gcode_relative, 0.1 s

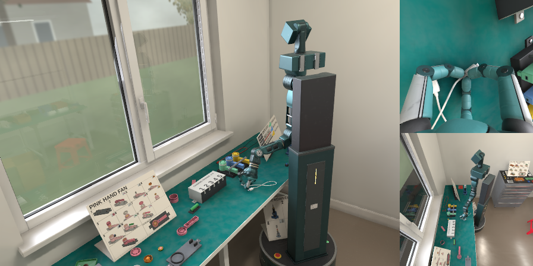R 71 350 763, 33 28 -90, 91 -36 22, 10, tips 0 -14 136, 10 6 136, -12 7 136. Base. Camera -1453 923 1803, 91 -19 -37, -24 -97 -10

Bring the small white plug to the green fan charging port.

G91 G1 X0.6 Y0.5 Z0.9 A1.7 B-1.9 C0.0 S5.2
M100 (thumb) 0.0 -0.8 -1.4
M100 (index) -0.4 -0.3 -2.2
M100 (middle) -0.2 0.6 -1.2
